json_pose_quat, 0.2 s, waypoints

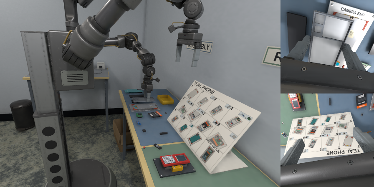R 517 -366 400, 0 0 -100, 0 100 0, 110. L 519 26 62, 0 0 -100, -12 -99 0, 74. Base. Camera 71 -947 500, 35 87 -35, 93 -35 6
{"right": {"position": [0.517, -0.366, 0.400], "rotation": [0.000, 0.000, -1.000, 0.000], "gripper": 0.110}, "left": {"position": [0.519, 0.026, 0.062], "rotation": [0.002, -0.998, 0.060, 0.000], "gripper": 0.074}, "base": [0.000, 0.000, 0.000]}

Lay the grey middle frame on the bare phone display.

{"right": {"position": [0.517, -0.366, 0.399]}, "left": {"position": [0.515, -0.010, 0.050], "rotation": [0.001, -0.998, 0.064, 0.000], "gripper": 0.070}}
